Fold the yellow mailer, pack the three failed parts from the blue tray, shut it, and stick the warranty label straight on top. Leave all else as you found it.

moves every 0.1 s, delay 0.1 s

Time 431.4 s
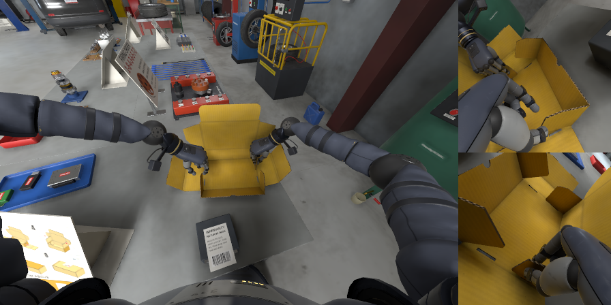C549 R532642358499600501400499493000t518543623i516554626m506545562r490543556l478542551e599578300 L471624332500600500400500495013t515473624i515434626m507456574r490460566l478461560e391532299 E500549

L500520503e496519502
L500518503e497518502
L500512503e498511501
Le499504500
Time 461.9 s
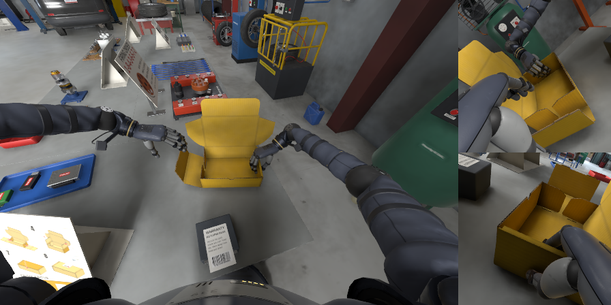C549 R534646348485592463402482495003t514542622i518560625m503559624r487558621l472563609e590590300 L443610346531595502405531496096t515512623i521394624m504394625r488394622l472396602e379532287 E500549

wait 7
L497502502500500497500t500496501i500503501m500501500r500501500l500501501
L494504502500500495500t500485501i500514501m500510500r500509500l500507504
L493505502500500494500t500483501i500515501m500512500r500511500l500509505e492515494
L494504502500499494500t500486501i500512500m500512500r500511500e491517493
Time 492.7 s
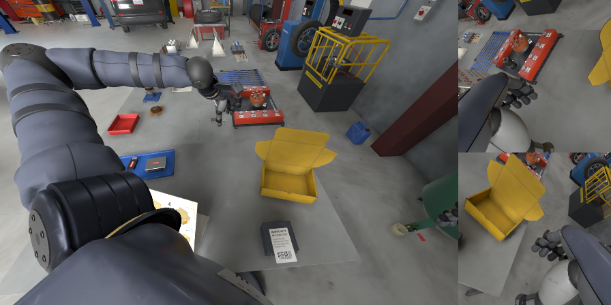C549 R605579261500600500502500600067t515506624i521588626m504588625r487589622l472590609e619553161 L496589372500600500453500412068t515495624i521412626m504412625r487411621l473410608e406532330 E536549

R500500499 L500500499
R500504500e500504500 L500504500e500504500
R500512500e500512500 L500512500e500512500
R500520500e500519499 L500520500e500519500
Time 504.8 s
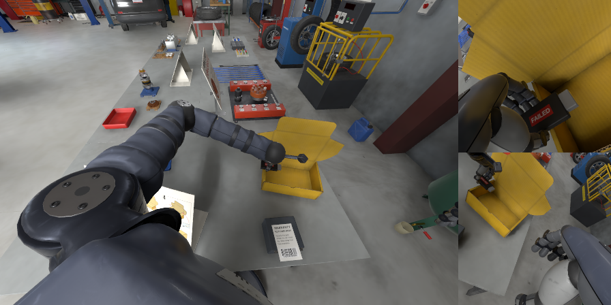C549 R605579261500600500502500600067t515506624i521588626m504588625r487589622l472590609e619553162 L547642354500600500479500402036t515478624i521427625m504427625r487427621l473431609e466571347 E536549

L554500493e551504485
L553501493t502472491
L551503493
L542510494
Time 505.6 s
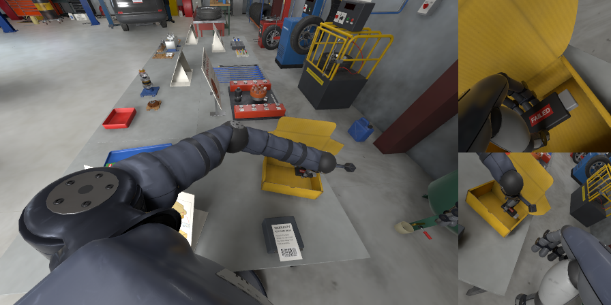C549 R605579262500600500502500600067t515506624i521588626m504588625r487589622l472590609e619553162 L585651349500600499479499402036t515478624i521427625m504427625r487427621l473431609e502579331 E536549

L500542502
L499533502
L499521502t501478494i500512497m501506498r500503500e501517488
L499510500t500493499i500504500m500502500r500501500e499512493
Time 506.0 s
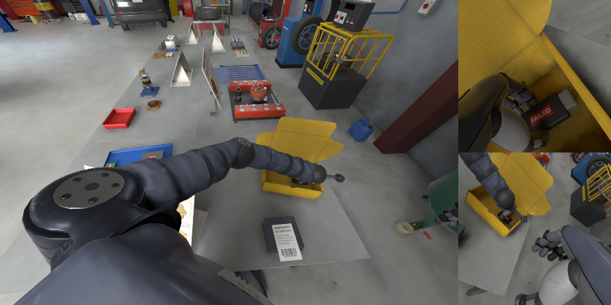C549 R605579261500600500502500600067t515506624i521588626m504588625r487589622l472590609e619553162 L586668349500600499479499402036t515478624i521427625m504427625r487427621l473431609e506587323 E536549

Lt500501500i500499500m500499500r500499500l500499500
Lt500502500i500498500m500498500r500498500l500497500
Lt500503500i500497500m500497500r500496500l500496500
Lt500503500i500496500m500496500r500495500l500495500
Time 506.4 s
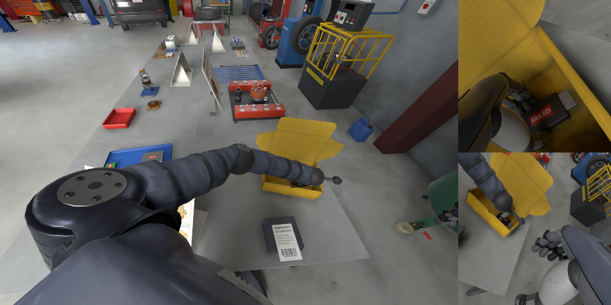C549 R605579261500600500502500600067t515506624i521588626m504588625r487589622l472590609e619553162 L586671349500600500479500402040t515480624i521425626m504425625r487426622l473430609e506590321 E536549

Lt500506500i500495500m500495500l500490500
Lt500504500i500497500m500497500
Li500499500m500499500
hold
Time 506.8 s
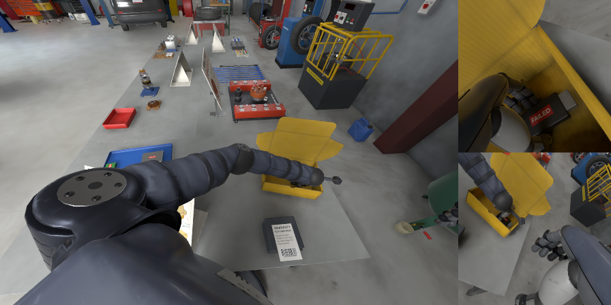C549 R605579261500600500502500600067t515506624i521588626m504588625r487589622l472590609e619553162 L586671349500600500479500402050t515485624i521420626m504420625r487421622l473420610e506590321 E536549

hold
hold
L500477500
L499454499t500504500i500497500m500496500r501496500l500496500
L497446499t500512500i500488500m500488500r501487500l500489498
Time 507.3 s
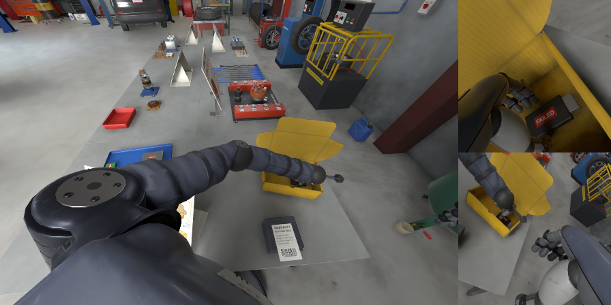C549 R605579261500600500502500600067t515506624i521588626m504588625r487589622l472590609e619553162 L586664349500600500479500402050t515486624i521420626m504420625r487421622l473418610e504589323 E536549

L492451499t500520500i500480500m500480500r500479500l499483495e488475522
L483461501t500523499i500480499m500478500r500480500l499482493e481478523
L472473502e472486523
L459486504i500493498r500492500e461492524
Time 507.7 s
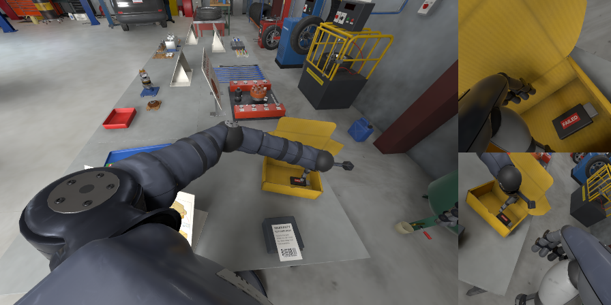C549 R605579261500600500502500600067t515506624i521588626m504588625r487589622l472590609e619553162 L580645350501600500479501402095t515509624i521399625m504398626r487399622l472399604e498579333 E536549

L450495507i500497499e453494523
L445499508
L444500507
L444501506
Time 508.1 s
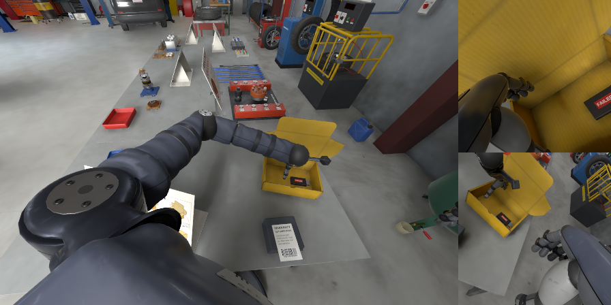C549 R605579261500600500502500600067t515506624i521588626m504588625r487589622l472590609e619553162 L559642352501600500479501402096t515512623i521394624m504394626r487393622l472396602e479576343 E536549

L445500506e449492509
L446500507
L446500507
L445501507
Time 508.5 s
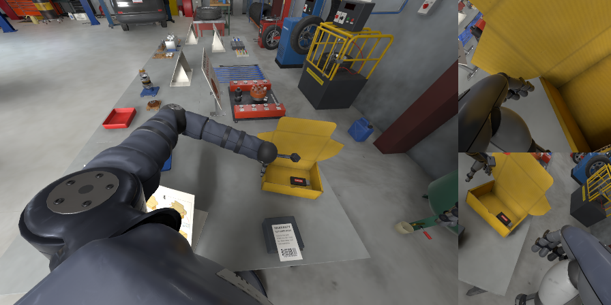C549 R605579261500600500502500600067t515506624i521588626m504588625r487589622l472590609e619553162 L535642356501600500479500402096t515512623i521394624m504394626r487393622l472396602e456574347 E536549

L446501508500499501500e449490494
L446501509500498501500e452488491
L447500510500497500500e451488487
L447501511500496500500e451488484
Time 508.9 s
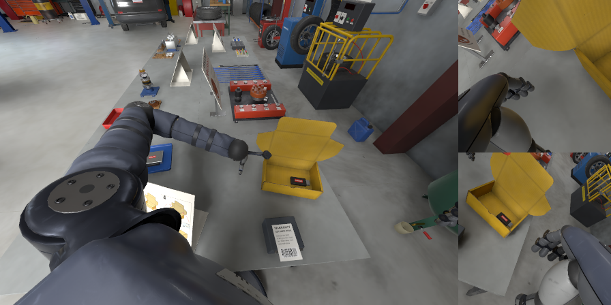C549 R605579261500600500502500600067t515506624i521588626m504588625r487589622l472590609e619553162 L512643359500600500481500402096t515512623i521394624m504394626r487393622l472396602e433570345 E536549

L446501512500496500500
L446502512499495500500
L446502512499495500500
L447502511500495501500
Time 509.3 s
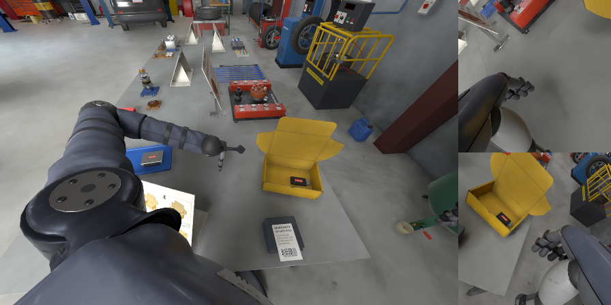C549 R605579261500600500502500600067t515506624i521588626m504588625r487589622l472590609e619553162 L488643365501600500488500401096t515512623i521394624m504394626r487393622l472396602e412565337 E536549

L447501512500495501500
L447501512500495500500
L446502512500495500500
L446502512500495500500
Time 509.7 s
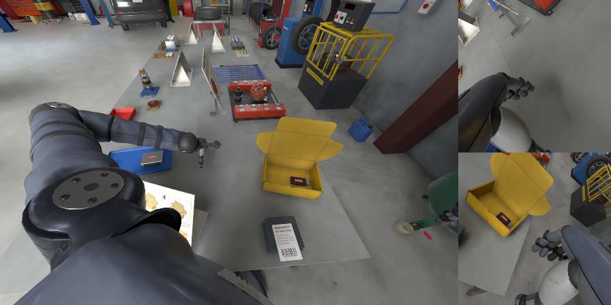C549 R605579261500600500502500600067t515506624i521588626m504588625r487589622l472590609e619553162 L465644370500600500495500400096t515512623i521394624m504394626r487393622l472396602e397559325 E536549

L447501512500495500500
L447501512500495500500
L447502512500495500500
L447502512500495500500
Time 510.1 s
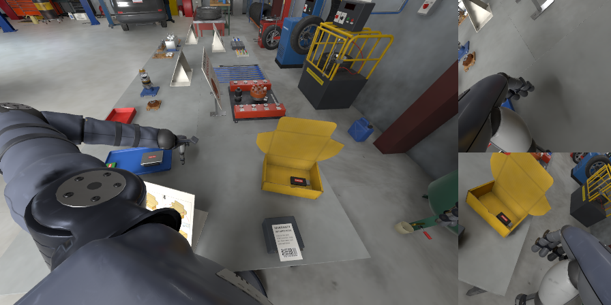C549 R605579261500600500502500600067t515506624i521588626m504588625r487589622l472590609e619553162 L442645376500600500503500400096t515512623i521394624m504394626r487393622l472396602e387552314 E536549

L446501512501495500500e488493480
L446501512501495500500
L447501512500495500500
L447502512500495501500
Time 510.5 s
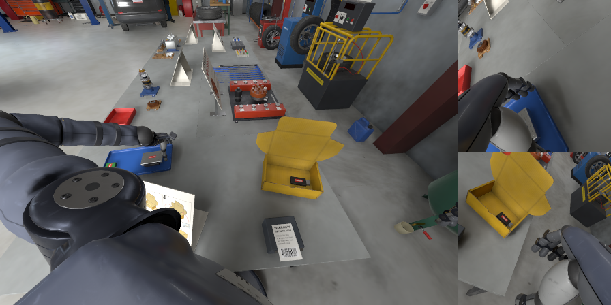C549 R605579262500600500502500600067t515506624i521588626m504588625r487589622l472590609e619553162 L418646381501600500510500400096t515512623i521394624m504394626r487393622l472396602e382549306 E536549

L447502512500495501500
L447501512500494500500
L450500511500495500500
L469500507
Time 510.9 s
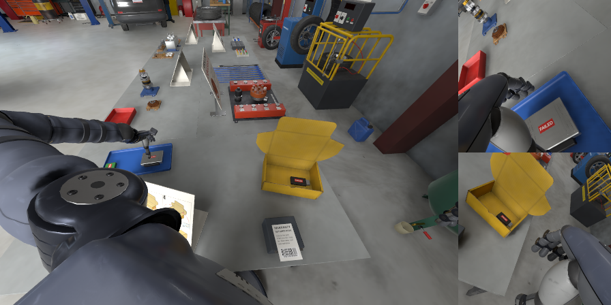C549 R605579261500600500502500600067t515506624i521588626m504588625r487589622l472590609e619553162 L395646387500600500518500402096t515512623i521394624m504394626r487393622l472396602e382546304 E536549

L490500503501499501500
L500499501
hold
L500500499
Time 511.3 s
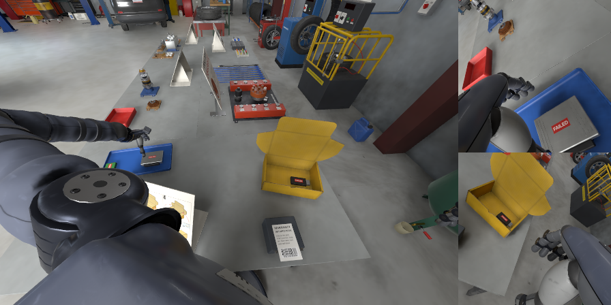C549 R605579261500600500502500600067t515506624i521588626m504588625r487589622l472590609e619553162 L390646388500600500519500402096t515512623i521394624m504394626r487393622l472396602e382546305 E536549

hold
hold
hold
hold
hold
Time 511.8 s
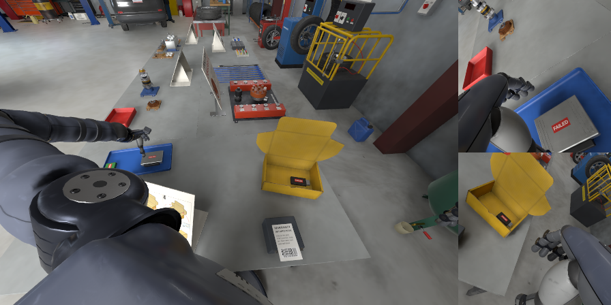C549 R605579261500600500502500600067t515506624i521588626m504588625r487589622l472590609e619553162 L390646388500600500519500402096t515512623i521394624m504394626r487393622l472396602e382546305 E536549

hold
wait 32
L501522499
L502544498
L503548499
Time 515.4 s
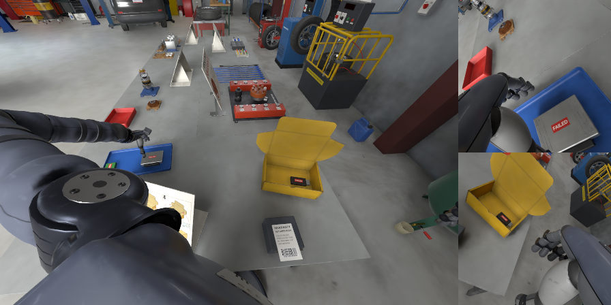C549 R605579262500600500502500600067t515506624i521588626m504588625r487589622l472590609e619553162 L390650388499600500520500402096t515512623i521394624m504394626r487393622l472396602e383547307 E536549

L501540500500501500500
L500529500
L501519499
L501509499
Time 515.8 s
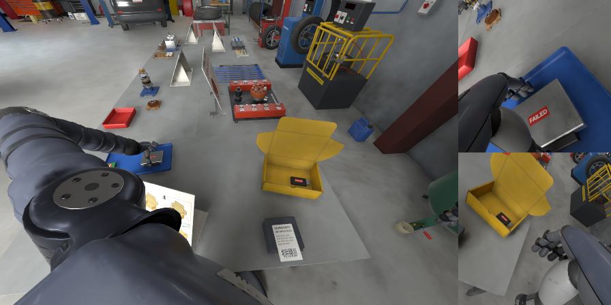C549 R605579261500600500502500600067t515506624i521588626m504588625r487589622l472590609e619553161 L391668387500600500518500402096t515512623i521394624m504394626r487393622l472396602e389556316 E536549

hold
hold
Lt500490502i500508502m500504500r500504500l500502501
Li500509502m500510500r500511500l501507504
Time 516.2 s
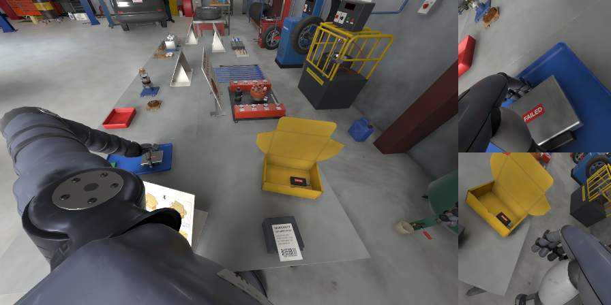C549 R605579261500600500502500600067t515506624i521588626m504588625r487589622l472590609e619553162 L391670387500600500518500402096t515512623i521394624m504394626r487393622l472396602e390557318 E536549

Lt500493501i500505501m500504500r500508500l500505503
Lt500480503i500510503
Lt501459501i499518503m500504501r500503500
L500500500t502448498i499526503m500509501r500505501
